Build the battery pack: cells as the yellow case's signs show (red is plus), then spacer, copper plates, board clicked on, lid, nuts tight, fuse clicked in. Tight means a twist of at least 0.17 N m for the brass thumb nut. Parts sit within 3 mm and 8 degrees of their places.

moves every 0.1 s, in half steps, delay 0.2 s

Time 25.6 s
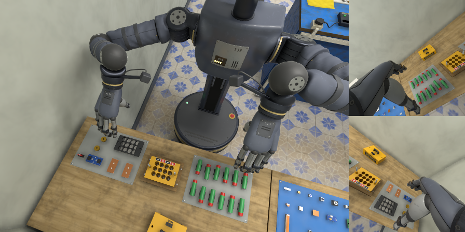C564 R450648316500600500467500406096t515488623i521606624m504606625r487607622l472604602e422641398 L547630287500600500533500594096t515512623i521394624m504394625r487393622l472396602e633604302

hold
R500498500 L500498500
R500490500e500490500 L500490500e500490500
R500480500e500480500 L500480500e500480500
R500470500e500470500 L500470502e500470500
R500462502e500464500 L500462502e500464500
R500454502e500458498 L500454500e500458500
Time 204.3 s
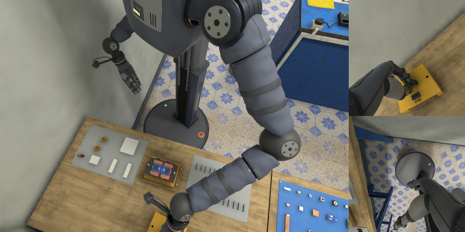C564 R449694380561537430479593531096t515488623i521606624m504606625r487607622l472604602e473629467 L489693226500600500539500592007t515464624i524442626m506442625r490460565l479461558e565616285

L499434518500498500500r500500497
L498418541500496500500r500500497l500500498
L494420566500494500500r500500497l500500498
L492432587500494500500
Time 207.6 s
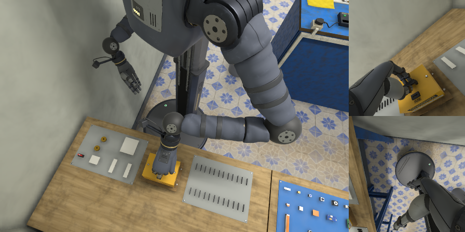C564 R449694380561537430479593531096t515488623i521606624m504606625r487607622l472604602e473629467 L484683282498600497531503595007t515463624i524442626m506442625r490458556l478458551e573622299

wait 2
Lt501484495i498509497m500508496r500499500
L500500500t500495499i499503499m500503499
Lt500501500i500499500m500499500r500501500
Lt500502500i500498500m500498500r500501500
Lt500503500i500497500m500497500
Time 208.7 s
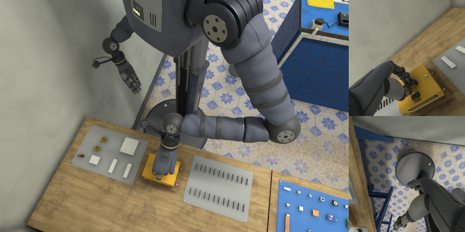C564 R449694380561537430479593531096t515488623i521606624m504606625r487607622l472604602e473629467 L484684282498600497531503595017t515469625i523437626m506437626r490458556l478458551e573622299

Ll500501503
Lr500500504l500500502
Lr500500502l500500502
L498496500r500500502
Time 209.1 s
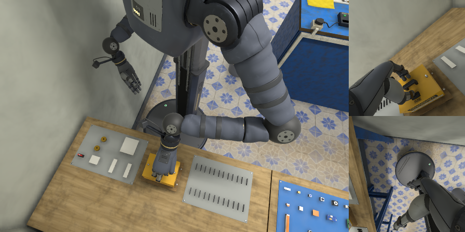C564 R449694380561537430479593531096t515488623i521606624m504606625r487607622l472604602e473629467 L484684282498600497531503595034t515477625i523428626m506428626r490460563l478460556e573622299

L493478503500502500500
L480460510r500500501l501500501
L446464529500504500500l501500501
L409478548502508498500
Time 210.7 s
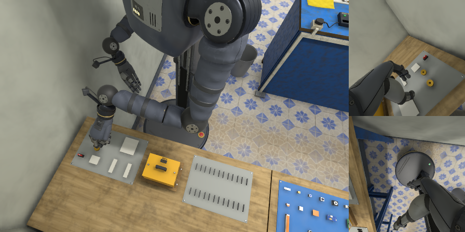C564 R448694380561537430479593531096t515488623i521606624m504606625r487607622l472604602e473629467 L419690316500600499550500587034t515478625i523428626m506428626r490460566l479461559e509644318

L494546503e495502507
L502520500
L502504500
hold
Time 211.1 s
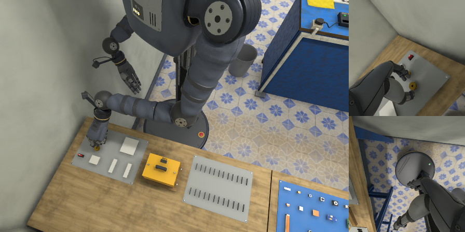C564 R449694380561537430479593531096t515488623i521606624m504606625r487607622l472604602e473629467 L414702319500600500553500585034t515478625i523428626m506428626r490460566l479461559e506644320

hold
hold
L500514500t500494500i500506500m500506500
L500526500
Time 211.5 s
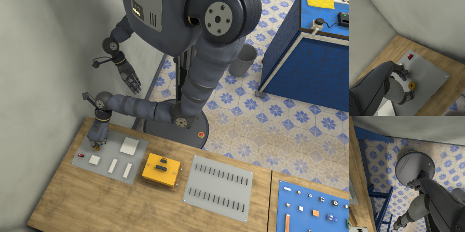C564 R449694380561537430479593531096t515488623i521606624m504606625r487607622l472604602e473629467 L414702319500600500553500585034t515478625i523428626m506428626r490460566l479461559e506644320

L500526500t500494500i500506500m500506500
L500514500t500495500i500506500m500506500
L502506500t500495500i500506500m500506500
Lt500500499m500506500
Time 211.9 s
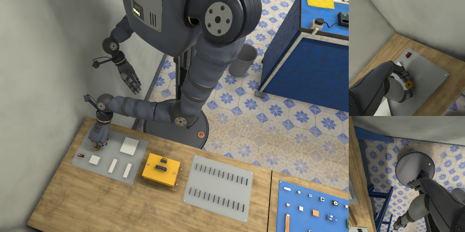C564 R449694380561537430479593531096t515488623i521606624m504606625r487607622l472604602e473629467 L414706319500600500553500585019t515471625i524437626m506437626r490460566l479461559e506644321

L502502500t500495499i500503499m500502499
L500500500t501488496i499504498m500503497r500500498l500500498
L500480500500496500500t502482495i499505498m500505497r500500497
L506454497500492500500i499506498m500506497r500500497l501500497
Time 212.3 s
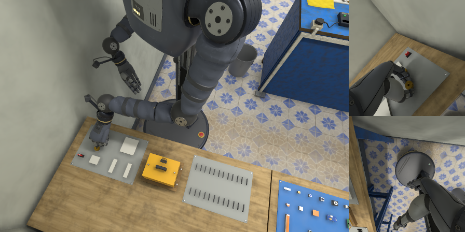C564 R449694380561537430479593531096t515488623i521606624m504606625r487607622l472604602e473629467 L414707319500600500553500585017t515471625i524439626m506438626r490460565l478461559e506644321

L526428485498480500500t502486496i499508497r500500497
L549414470500470500500m500507497r500500497l501499498e528504487
L573418457500464500500r500500497l501499498e541504482
L592432448500460498500e553504482
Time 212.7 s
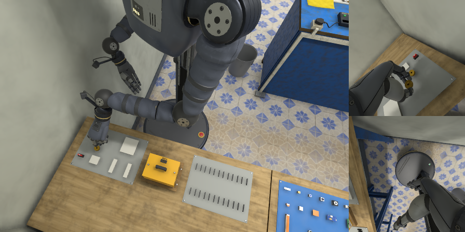C564 R448694380562537430479593531096t515488623i521606624m504606625r487607622l472604602e473629467 L419693316499600500541500591016t515469624i524438625m506438625r490460561l479460556e509645320

L601448442500460498500r500499497l500500498e564504484
L604458437500460498500e568504485
L608468437500460498500r500499497l500500498e573500486
L610476436500460500500e575498488
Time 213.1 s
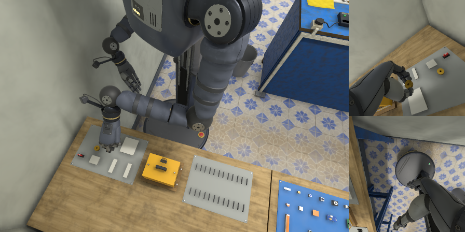C564 R449694380562537430479593531096t515488623i521606624m504606625r487607622l472604602e472629467 L439681304500600500514500599016t515469624i524438625m506438625r490459558l479460553e522646316

L612484436500460500500e577494489
L608492439500462498500r499499499l500499499e574490492
L590506448500468498500e561490499
L564518463500476498500e545494502
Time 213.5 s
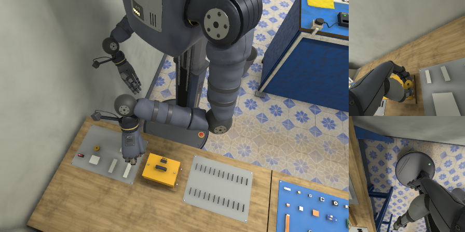C564 R449694380561537430479593531096t515488623i521606624m504606625r487607622l472604602e472629467 L463677291499600500486499599016t515469624i524438625m506438625r490458556l479459552e539645314

L533516481498486498500
L509508494
L500504500
hold
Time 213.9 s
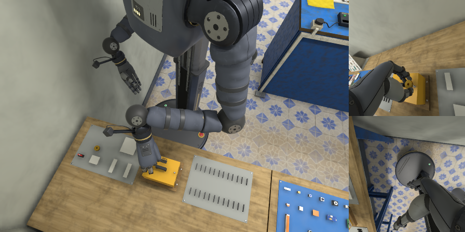C564 R449694380561537430479593531096t515488623i521606624m504606625r487607622l472604602e473629467 L471680286500600500474500597016t515469624i524438625m506438625r490458556l478459551e545644314

hold
hold
L498508500500500502500
L496518501
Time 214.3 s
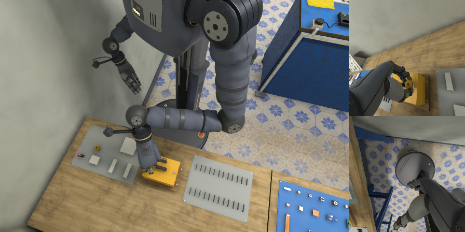C564 R449694380561537430479593531096t515488623i521606624m504606625r487607622l472604602e473629467 L471680286500600500474500597016t515469624i524438625m506438625r490458556l478459551e545644314

L498518500
L500512500
L500508500
L500508500
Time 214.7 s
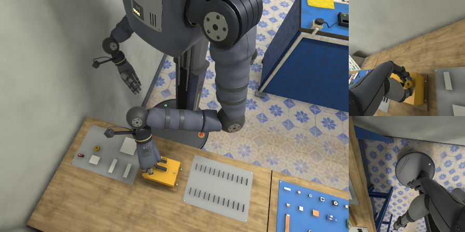C564 R449694380561537430479593531096t515488623i521606624m504606625r487607622l472604602e473629467 L471684286499600500474500597016t515469624i524438625m506438625r490458556l478459551e545644315

L500508502t503485496i498507498r500499500
L500508502
hold
L500504500
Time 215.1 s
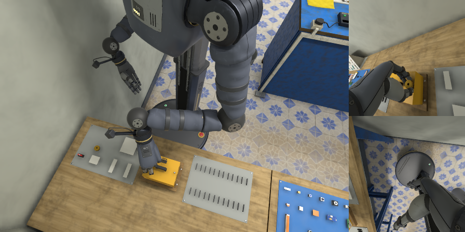C564 R449694380561537430479593531096t515488623i521606624m504606625r487607622l472604602e473629467 L471685286499600500474500597016t515469624i524438625m506438625r490457556l478459551e545644316

hold
hold
L500502498500548500500
L500502498502594498500e589444432
L502502498500616498500
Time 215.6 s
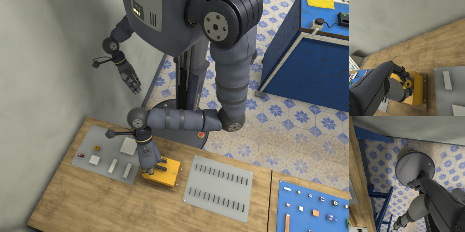C564 R448694380562537430479593531096t515488623i521606624m504606625r487607622l472604602e473629467 L471685286499600500486500599016t515469624i523438625m506438625r490457556l478459551e549643314

L502502498500618500500
L500502500502618500500e574396408
L500502500502618500500
L500502502502610502500
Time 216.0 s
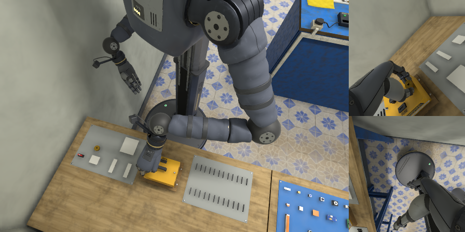C564 R449694380561537430479593531096t515488623i521606624m504606625r487607622l472604602e473629467 L471685286501600500565500576016t517469625i523438625m506439625r490457556l478459551e566624296

L500502502502600502500t500485495m500505498
L500500500500574502500
L500500500500536502500
hold
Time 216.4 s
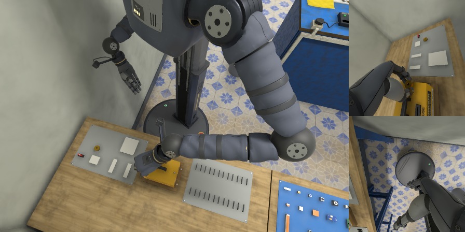C564 R449694380561537430479593531096t515488623i521606624m504606625r487607622l472604602e473629467 L471685286500600500599500514016t516469624i523438625m506439625r490457556l478459551e569607282

hold
L500500500500494500500t500489497i500506499m500504499
L500500500500482500500t500496499i500502499m500501499
L500502502500450500500t500501500i500499500m500499500
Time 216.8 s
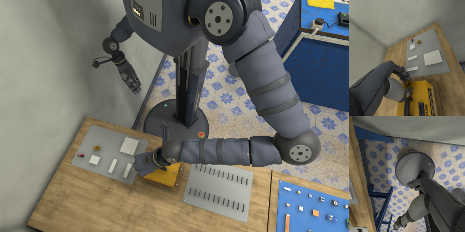C564 R449694380561537430479593531096t515488623i521606624m504606625r487607622l472604602e473629467 L471685286500600500599500514016t516469624i524438625m506438625r490457556l478459551e569607281

L500500502500418500500t501502500i499498500m500498500e502566555
L500500500500396500500t501503500i499496500m500497500
L500500498498384500500t501504500i500496500m500497500
L500500498498378500500t500503500i500497500e436608590
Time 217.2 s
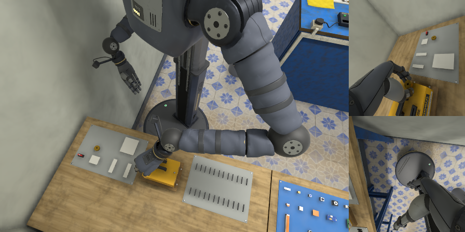C564 R449694380561537430479593531096t515488623i521606624m504606625r487607622l472604602e473629467 L471685286500600501579500561022t516472624i523435625m506435625r490457556l478459551e569619291

L500498498500376498500i500498500m500498500r500502504l500501503
L498498500500376498500t499501500i500499500m500498500r500501503
L498500502500376498500r500503504l501503504e382574584
L499500504500408498500r500501505l501501505
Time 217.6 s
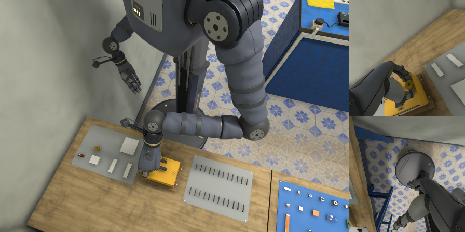C564 R449694380561537430479593531096t515488623i521606624m504606625r487607622l472604602e473629467 L471685285499600501502499600027t516475624i523432625m506432625r490459559l478460554e553640310

L498500502500456498500
Lr500499503
Lr500500502l500500502
Lt499499500i500501500m500501500r500500502
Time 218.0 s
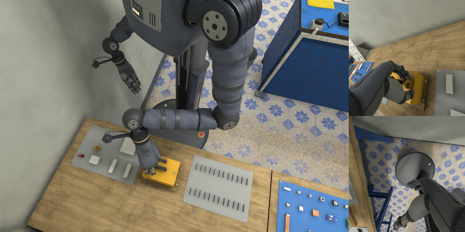C564 R448694380561537430479593531096t515488623i521606624m504606625r487607622l472604602e473629467 L471685286499600500461500592028t516475624i523432625m506431625r490460564l479461558e541646318

Lt499495500i500505500m500505500
L498500498500502498500
L500500498500504498500t500495500i500505500m500505500
Lt500501500i500505500m500505500
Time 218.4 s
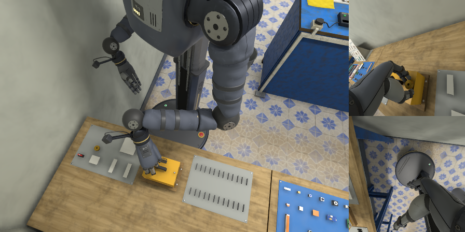C564 R449694380561537430479593531096t515488623i521606624m504606625r487607622l472604602e473629467 L471685286500600500461500592021t515472624i523436626m506435625r490460566l478461560e541646318

L502500500500502502500i500505500m500505500
L502500500500504502500t500498500i500501500m500501500
L500500502500506500500t501491498i500502499m500502499r500500499l501500499
L500500502500510498500t501486497i499505498m500504498r500500497l501500497
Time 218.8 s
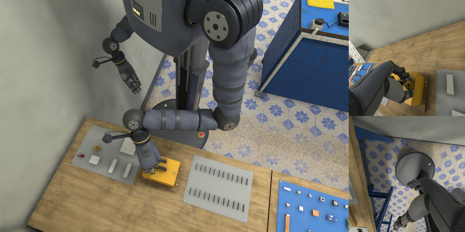C564 R449694380561537430479593531096t515488623i521606624m504606625r487607622l472604602e473629467 L471685285500600500464500593019t515473625i524439626m506439626r490460566l478461560e542645317

L500500500500540500500t501484495i499507497m499506497
L500500498500582500500r500500497l501500497e581458444
L502500498500610500500t501485496i499508498m500507497r500500497
L502500498500620502500l501500498
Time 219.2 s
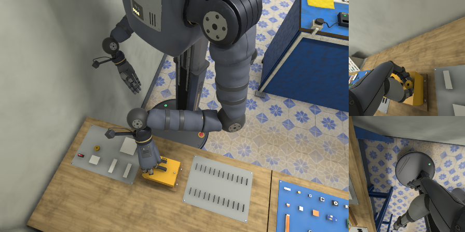C564 R448694380562537430479593531096t515488623i521606624m504606625r487607622l472604602e473629467 L471685286501600500494500600016t515470624i524439625m506439625r490460563l479461557e551641312

L500500500502622502500r500500497l500500498e588396408
L500500502502622500500
L500500502502614500500r500499497l500500498
L500500502502604502500
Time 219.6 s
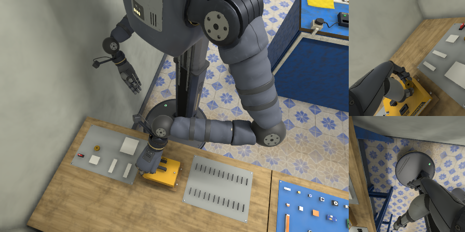C564 R449694380561537430479593531096t515488623i521606624m504606625r487607622l472604602e473629467 L471685286501600500573499568016t516470624i524439626m507439625r490460559l479461554e568621293

L502500502502590502500
L502500500500554502500i498509497r500499498l500499499
L502500498500520502500
hold
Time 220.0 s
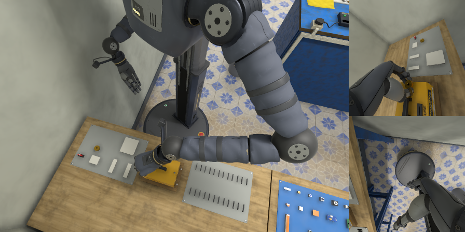C564 R448694380561537430479593531096t515488623i521606624m504606625r487607622l472604602e473629467 L471685286500600499599500513016t516470624i524439626m507439625r490459557l479460552e569607281

Lt499486496r499498499l500499499
Lt499489497i499507498m500505498r499499500
L500500500500492500500t500496499i500502499m500502499r500501500
L500500500500480500500t500501500i500499500m500499500l500501501
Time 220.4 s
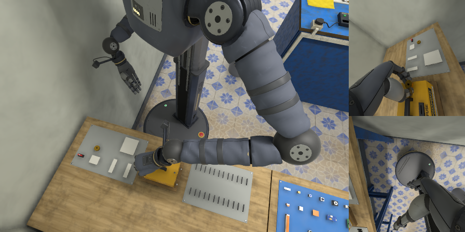C564 R449694380561537430479593531096t515488623i521606624m504606625r487607622l472604602e473629467 L471685286500600500599500512016t515470624i524439626m507439625r490457556l478459551e569606281

L500500502502450500500t500502500i500498500m500498500e506536529
L500500500500418500500t500503500i499497500m500497500
L500500500498396500500t501504500i499496500m500496500
L500500500498384500500t500504500i500494500m500495500r500502502l501500502e463604582
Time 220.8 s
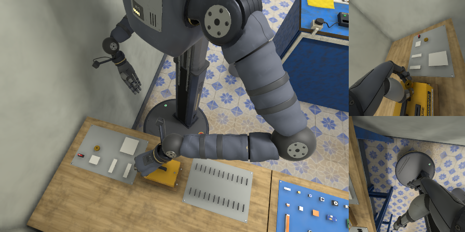C564 R449694380561537430479593531096t515488623i521606624m504606625r487607622l472604602e473629467 L471685286500600500585500553022t515473625i524435626m507436626r490459556l478460552e570614287

L498498500500378500500t500502500i500496500r500501506l501501505
L498498498500376498500
L498500500500376498500r500500504e393592590
L498500502500378498500t500499500i500501500l500500502
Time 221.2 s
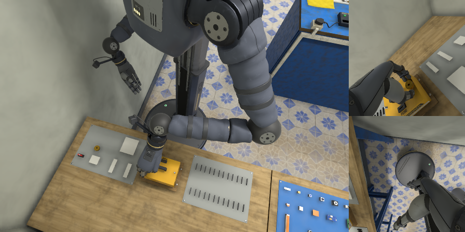C564 R449694380561537430479593531096t515488623i521606624m504606625r487607622l472604602e473629467 L471685285499600501523500597030t515476625i524431626m507431626r490460561l478461556e559635306

L498500502500410498500r500500502
L499500504500456498500r500500502l500500502
Lr500500502
Lr500500502
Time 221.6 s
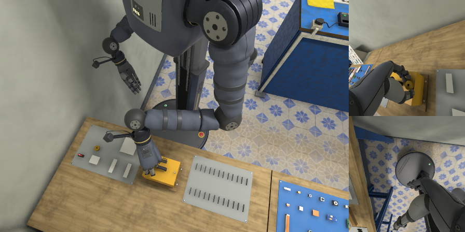C564 R448694380561537430479593531096t515488623i521606624m504606625r487607622l472604602e473629467 L471685286499600500461500592028t516475625i524432626m507431626r490460564l478461558e542646318

Lt499499500i500503500m499502500
Lt499495500i500507500m499506500
L498500500500502500500t500495500i500507500m500506500
L498500500500504500500t500499500i500507500m500506500
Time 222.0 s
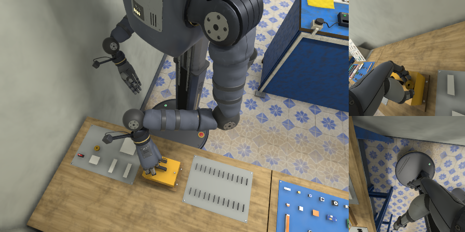C564 R449694380561537430479593531096t515488623i521606624m504606625r487607622l472604602e473629467 L471685286500600500461500592024t515474625i524435626m506434626r490460566l478461559e541646318

Li500505500m500506500
L502500500500504500500t500498499i500503499m500501499
L500500500t501491498i499505498m500502498r500500499
L500500500500506500500t502485497i499507498m500504498r500500497l501499498
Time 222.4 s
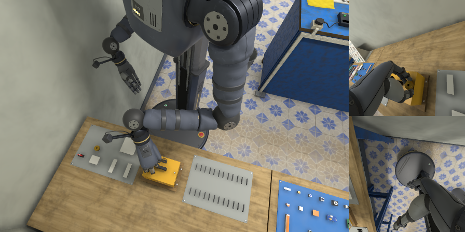C564 R449694380561537430479593531096t515488623i521606624m504606625r487607622l472604602e473629467 L471685285500600500463500593019t515473625i524440626m506439626r490460566l478461559e542646318

L500500500500510500500t502483496i498509497m500506498
L500500500500540500500r500500497l501499497e537482470
L500500498500582500500t501489497i498507497m500504498r500500497
L502500498500610500500r500500497l500500498
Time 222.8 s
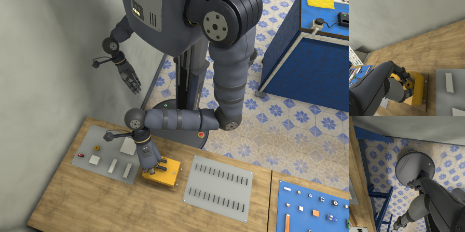C564 R448694380562537430479593531096t515488623i521606624m504606625r487607622l472604602e473629467 L471685286500600500476500597016t515471625i524440626m506439625r490460563l479460557e546644315

L502500500500620500500t501488497r500500497l500500498e599410412
L500500500502622500500t500486496r500500497l500500498
L500500500502622500500t500485496i499509498l500499498
L500500500502614502500i498509497m500505498r500499498l500499498
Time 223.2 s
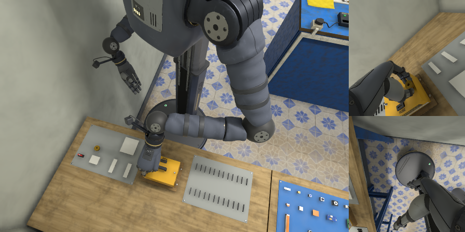C564 R449694380561537430479593531096t515488623i521606624m504606625r487607622l472604602e473629467 L471685286501600500556500583016t516471625i524439626m506440625r490460559l479460554e565627298

L502500502502604502500l500499498
L502500500502590502500i498510497
L502500498500554502500t499486496r499499499
L502500498500520502500
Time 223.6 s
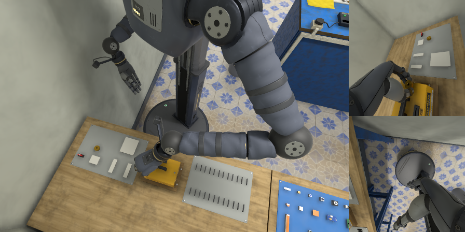C564 R449694380561537430479593531096t515488623i521606624m504606625r487607622l472604602e473629467 L471685286501600500599499516016t516470624i524439626m507439625r491459557l478459552e569608283

hold
Lt499489497i498509497m499505499r500498499l500500499
Lt500491498i499507498m499504499r500499499
L502500500500492500500t500497499i500502499m500502499r500501500l501500500
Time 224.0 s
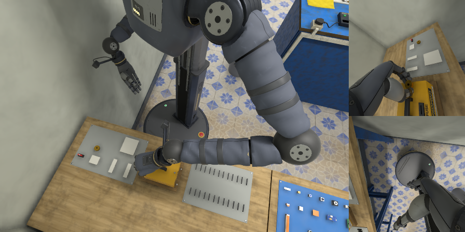C564 R449694380561537430479593531096t515488623i521606624m504606625r487607622l472604602e473629467 L471685286500600500599500512016t515470624i524439626m506439625r490458556l478458551e569606281

L502500500500480500500t500501500i500499500m501499500l500500501e504510509
L500502502500450498500t500502500i499498500m501498500
L500500500500418498500t500503500i499497500m500497500
L500500500500396500500t500504500i500496500m500496500
